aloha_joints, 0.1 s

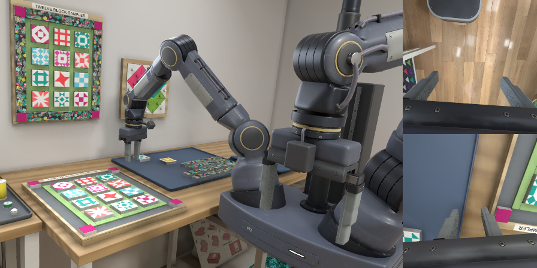R joints 41 30 -50 86 25 55 -21, 167 -662 67, 0 0 -100, 96 29 0, 39. L joints -16 15 1 100 -20 72 25, 414 163 229, 0 0 -100, 0 100 0, 110. Torso joints 503. Base. Camera 829 351 421, -70 -69 -19, -71 70 9
[-0.284, 0.264, 0.023, 1.749, -0.357, 1.258, 0.440, 1.00, 0.723, 0.521, -0.875, 1.505, 0.440, 0.958, -0.373, 0.35, 0.503, 0.000, 0.000, 0.000]

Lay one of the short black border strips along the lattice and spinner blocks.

[-0.284, 0.265, 0.023, 1.748, -0.357, 1.258, 0.440, 1.00, 0.840, 0.457, -0.827, 1.562, 0.410, 0.933, -0.649, 0.35, 0.503, 0.000, 0.000, 0.000]
